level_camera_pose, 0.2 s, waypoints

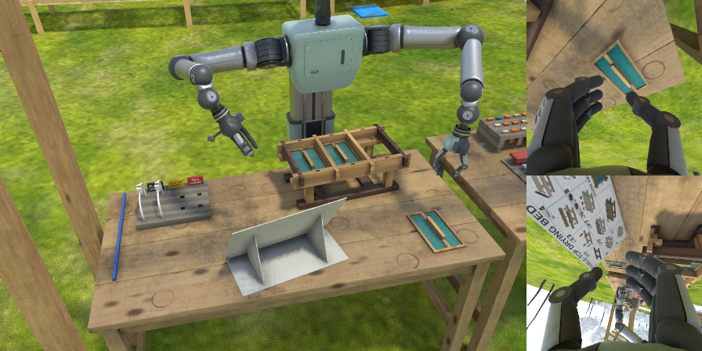R -98 869 1354, 55 81 -19, -9 29 95, 34, tips 0 -27 145, 23 25 147, 0 25 147, -23 25 147. L 643 1032 1392, -21 96 -18, 85 9 -51, 34, tips 0 27 145, 23 -25 146, 0 -25 147, -23 -25 147. Base. Camera 1251, -3 59 81, 100 6 0
R475717589555581481491529595034t500500500i500500500m500500500r500500500 L661758598479596482585509449034t500500500i500500500m500500500r500500500 B500500500

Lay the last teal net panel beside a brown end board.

Ri500499500 L658770590487598488596509474034
